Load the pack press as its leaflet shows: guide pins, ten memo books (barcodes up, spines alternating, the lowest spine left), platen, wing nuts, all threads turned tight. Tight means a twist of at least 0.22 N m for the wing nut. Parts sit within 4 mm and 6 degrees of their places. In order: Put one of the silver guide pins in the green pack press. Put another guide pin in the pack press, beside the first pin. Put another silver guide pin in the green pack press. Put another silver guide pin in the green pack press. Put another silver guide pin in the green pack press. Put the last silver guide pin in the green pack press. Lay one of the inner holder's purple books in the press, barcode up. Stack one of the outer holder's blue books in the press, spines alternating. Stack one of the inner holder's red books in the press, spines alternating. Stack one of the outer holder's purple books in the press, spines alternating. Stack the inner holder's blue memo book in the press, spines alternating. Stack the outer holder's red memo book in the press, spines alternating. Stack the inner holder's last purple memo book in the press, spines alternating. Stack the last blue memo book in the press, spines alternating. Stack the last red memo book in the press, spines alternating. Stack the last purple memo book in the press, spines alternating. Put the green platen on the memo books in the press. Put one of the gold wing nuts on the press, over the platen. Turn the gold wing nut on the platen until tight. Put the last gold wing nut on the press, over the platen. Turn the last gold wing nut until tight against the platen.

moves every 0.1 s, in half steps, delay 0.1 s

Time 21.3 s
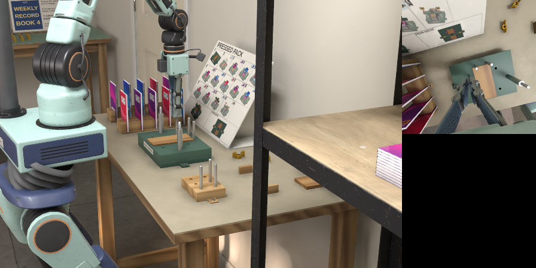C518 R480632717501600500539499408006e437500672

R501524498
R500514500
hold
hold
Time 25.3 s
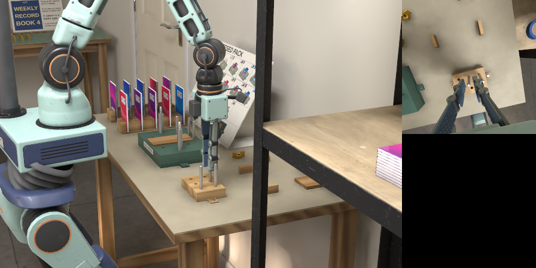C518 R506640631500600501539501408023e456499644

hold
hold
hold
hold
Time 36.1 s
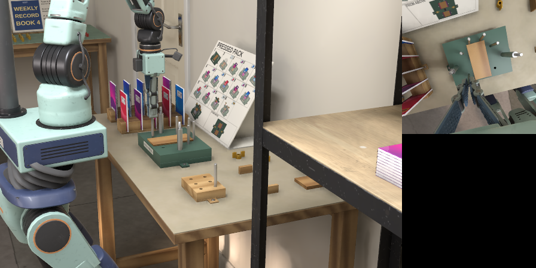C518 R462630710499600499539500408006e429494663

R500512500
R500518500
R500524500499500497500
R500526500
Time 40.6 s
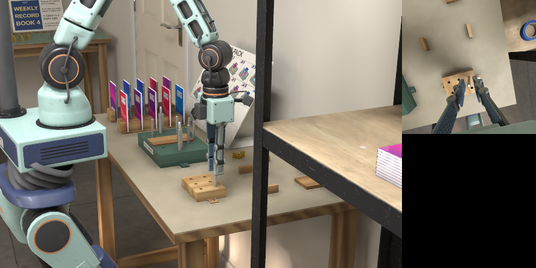C518 R509640623500600501539501408023e459500643

hold
hold
hold
hold
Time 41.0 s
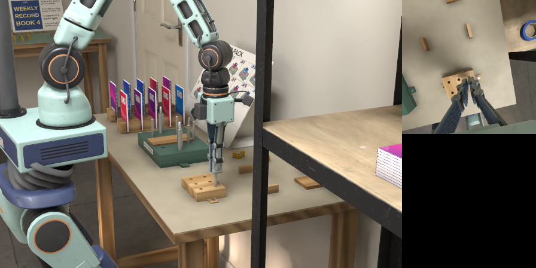C518 R509640623500600500539501408006e459500643

R499482502
R501450503
R494428510
R484420528
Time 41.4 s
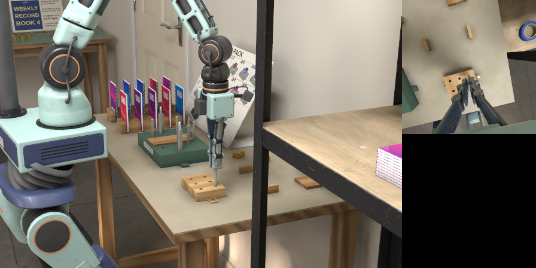C518 R509635623500600500539500408006e455498643

R469438549
R455468569
R447490583
R445498584
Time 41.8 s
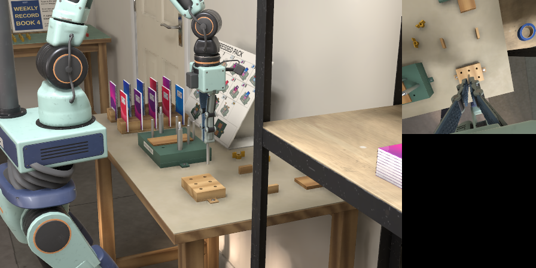C518 R501622636500600500539499408006e436491642

R444500585
R445500584
R443500587
R444500585
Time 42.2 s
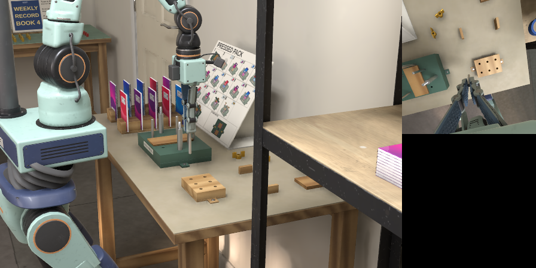C518 R490622652500600499539499408006e430489641

R446500585
R450500587
R452500590
R459502592
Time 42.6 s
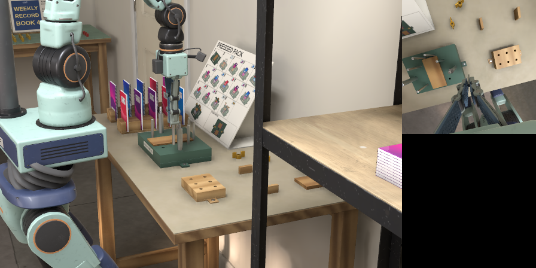C518 R477622673500600498539498408006e425489643

R468514576
R482536547
R493538519
R499520506
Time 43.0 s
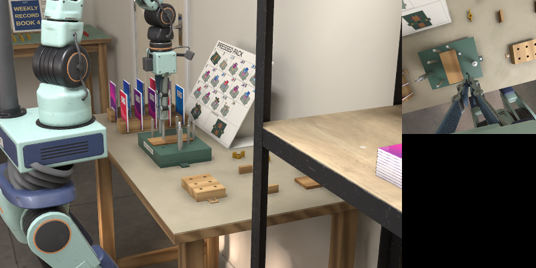C518 R471627687500600498539499408006e428491651

hold
hold
hold
R501504498
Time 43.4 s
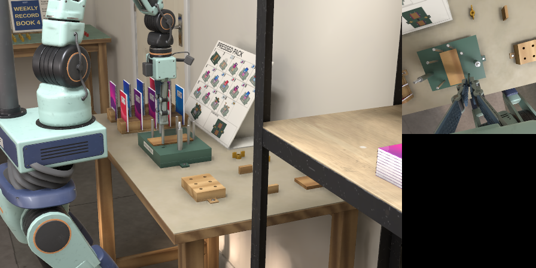C518 R471628687500600499539499408006e428491651

R498510499501500498500
R498512499
R500510500
R500510500
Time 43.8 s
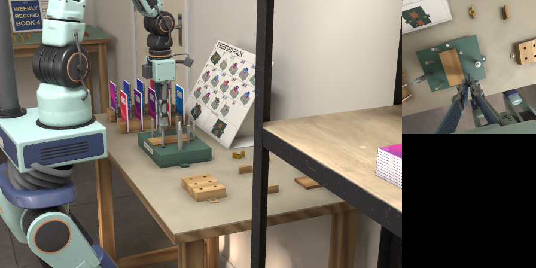C518 R471630687500600500539500408006e429491652

R500512500
R501518498
R501524498
R501526498
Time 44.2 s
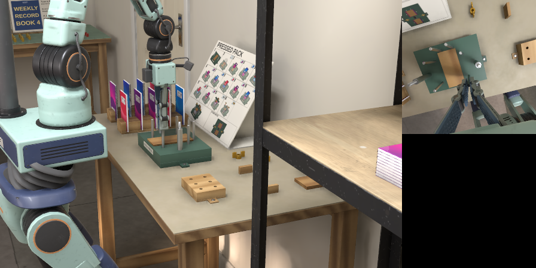C518 R471633687500600500539500408006e432492656

R498524499
R500516500
R501506498
hold
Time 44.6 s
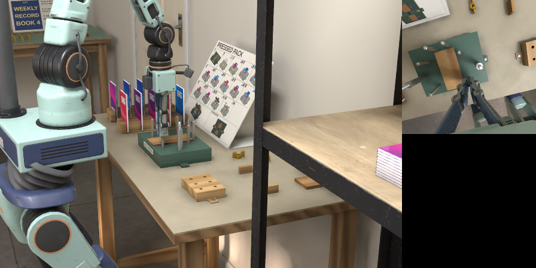C518 R471637687500600500539500408006e433493658

hold
R501504498498500499540
R501504498498500499540
R500504500500500500540
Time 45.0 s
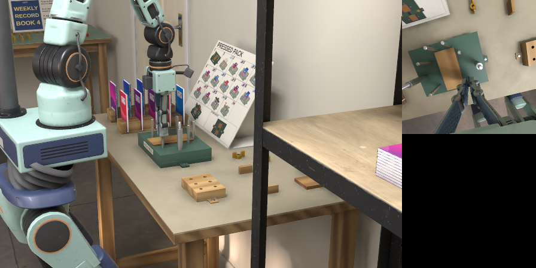C518 R471637687500600500539500408007e433493658

R500500500500500500540
R500498500500500500540
R500500500500500500540
R500500500500500500539
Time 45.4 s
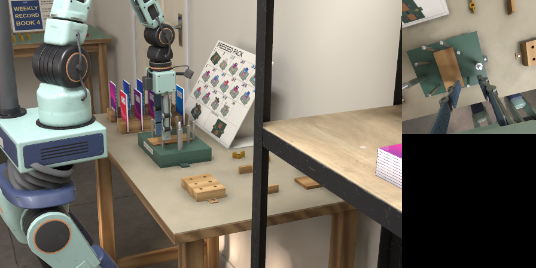C518 R471638687500600500539500408056e434494658

hold
hold
hold
R501482503
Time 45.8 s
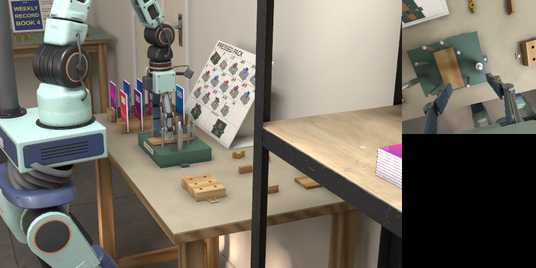C518 R471638687500600500539500408095e434494658

R501450503
R498422503501500498500
R495408509
R488416528502500492500
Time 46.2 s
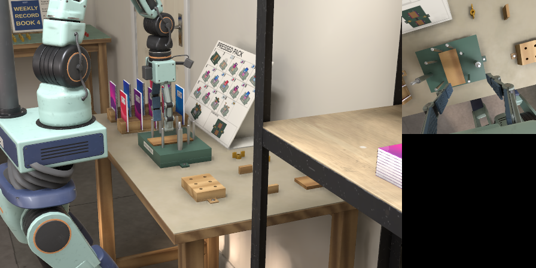C518 R471628687501600500539500408095e428490650

R477434556508500482500
R466460575511500474500
R462482586513500470500
R460498590514500469500
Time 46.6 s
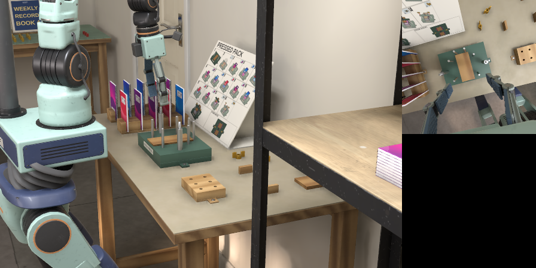C518 R467613697514599505539499408095e418488639

R458502589515500470500
R457502591515498470500
R458502589515498470500
R461504588515500470500
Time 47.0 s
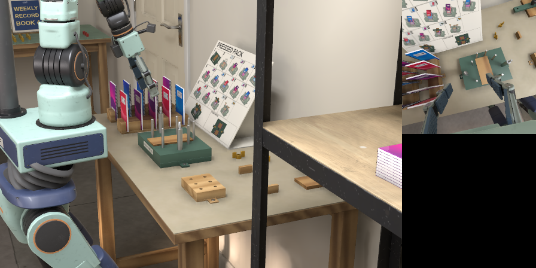C518 R458612717538591515539498408095e417488645

R460502590515500470500
R461502591516500468500e470526589
R462502589516500468500
R463502587515500467500
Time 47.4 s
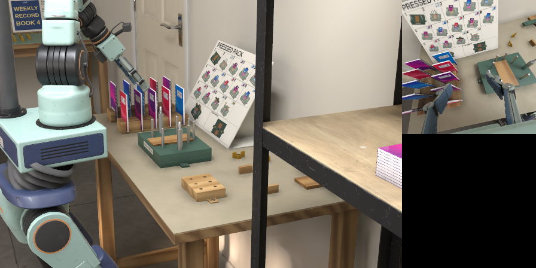C518 R448613740561575525539499408095e411495668

R465502588515500467500
R472512576513498473500
R484530551508498482500
R495532525506500490500
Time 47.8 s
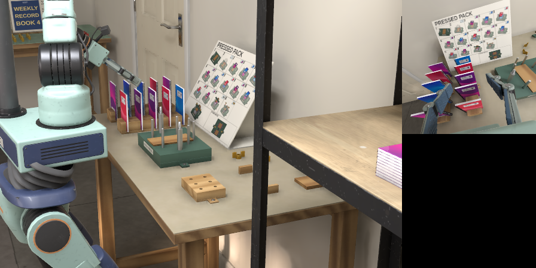C518 R441614756575559531539499408095e403503683

hold
R503502499
R504500498500498500500
hold
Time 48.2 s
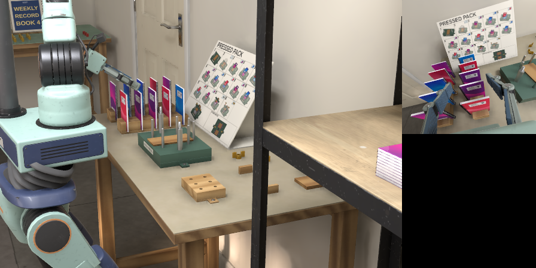C518 R441618759577554532539500408095e400508688

hold
R508518502500502500500
R518538506501502498500
R517538507
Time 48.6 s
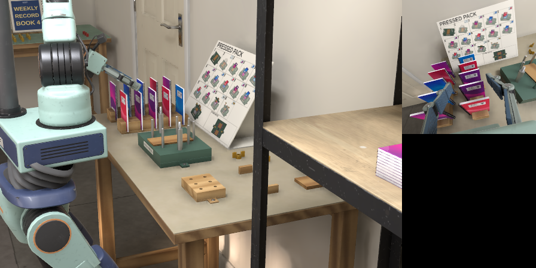C518 R441619759577554533539500408095e400509690

R510522503
R504508500
R502504501
hold
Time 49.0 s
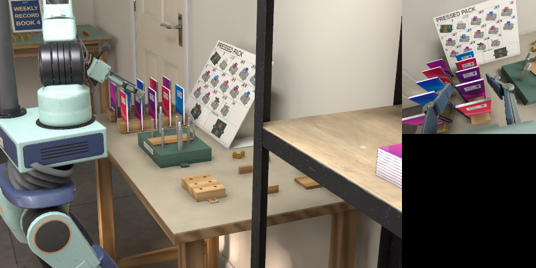C518 R444625761578553533538500408095e400513694

hold
R498498499
R498496499
hold
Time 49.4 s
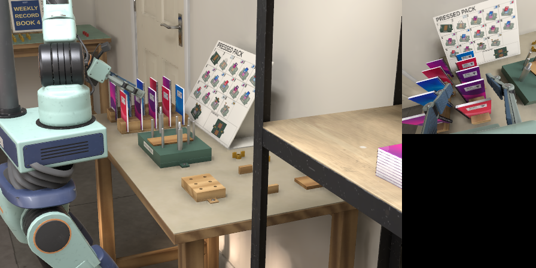C518 R444625761578553533539500408095e400513694

R500498500
hold
hold
R500500500500500500477
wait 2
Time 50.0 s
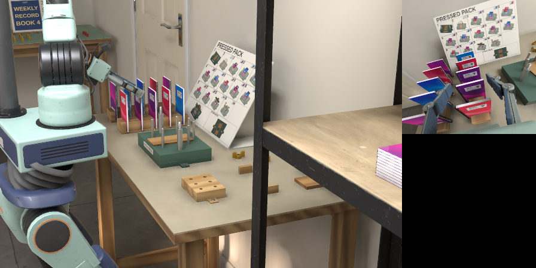C518 R444625761578553533539500408092e400512693

hold
hold
hold
R500496500
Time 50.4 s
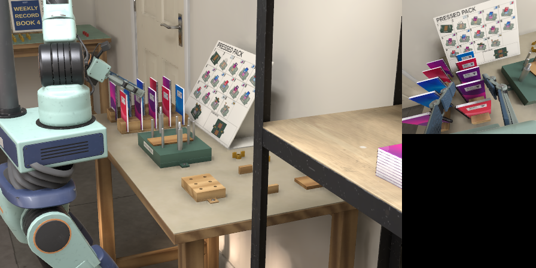C518 R444624761578553533539500408078e400512693

R500472500
R500442500
R500420500
R501408503
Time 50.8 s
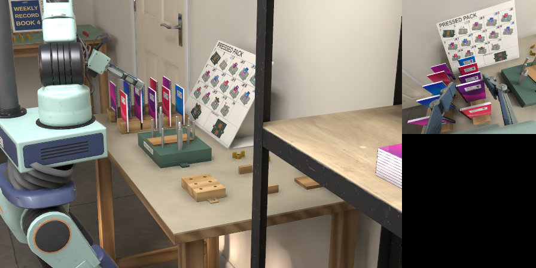C518 R444616760578554533539500408078e401509689

R503398502
R509402496498502503500
R525418485494502515500
R539442472489500526500
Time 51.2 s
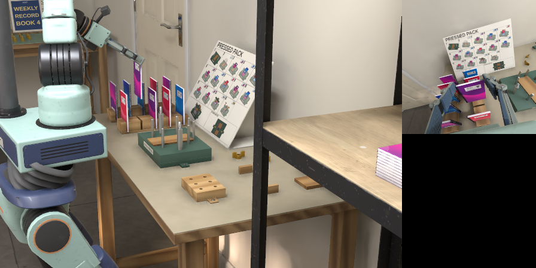C518 R446593759575559530538500407078e408496671

R548470465488500532500
R549488464486500531500
R550502466486500531500
R548510465486500531500
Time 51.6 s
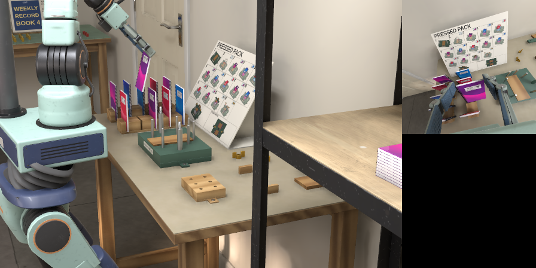C518 R456589752560576525538500408078e414492660

R549514464486500531500
R549516464486500531500
R547520463486500531500
R545524462486500531500
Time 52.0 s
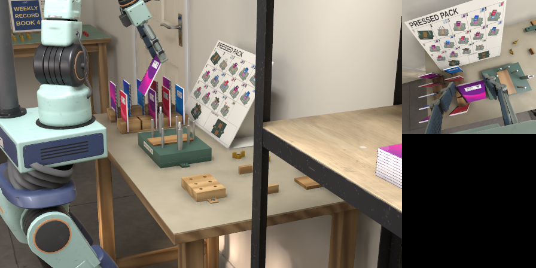C518 R467593742536592515539500408078e421491656

R545526459485500533500
R542528460485500533500
R538530458486500531500
R537532457486500531500
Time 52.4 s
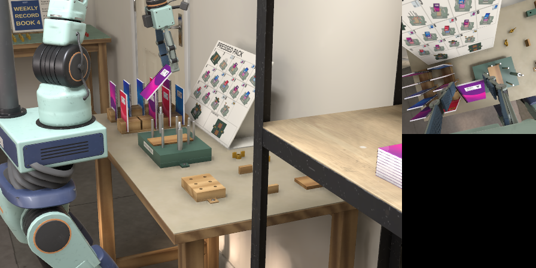C518 R476600733512599505539500408078e430493660

R535534456485500533500
R534538457485500533500
R532540456486500531500
R529538454486500531500
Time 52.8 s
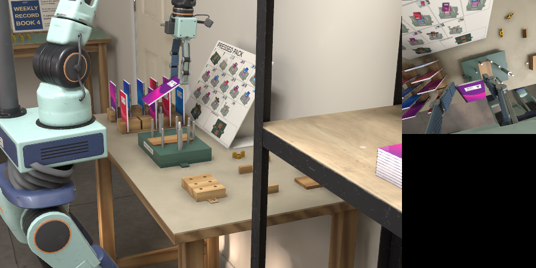C518 R484607724486599494539500408078e444500667

R525540452486500531500
R524546451485500533500
R521556452485500533500
R517564454487500530500
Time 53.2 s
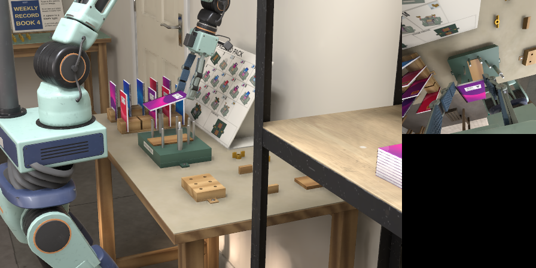C518 R488616715465592486539501408078e455507671

R509566468492500518500
R503560483495500509500
R500536496
hold
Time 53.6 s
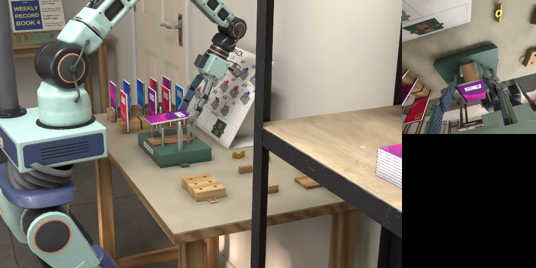C518 R490629709453586480539501408078e468520676

hold
hold
R502522501499500502500
R504546500500500504500
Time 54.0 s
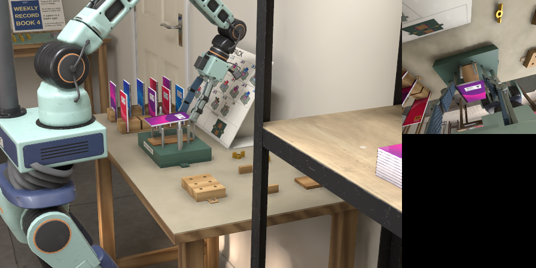C518 R490630709453586481539501408078e468520676

R506556501
R503550502
R499542502
R501532503
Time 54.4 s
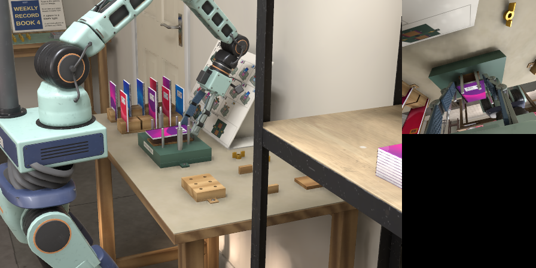C518 R491641710451585480539501408078e472527678

R501518503
hold
hold
hold
R500500500500500500517
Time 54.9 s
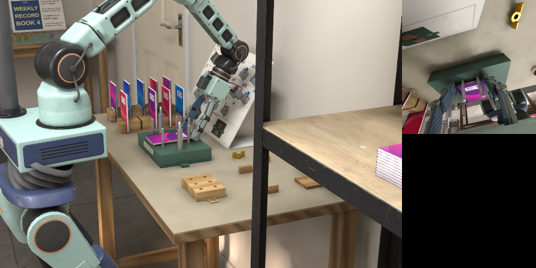C518 R491644710451585481539501408078e474529680

hold
hold
hold
R503480499
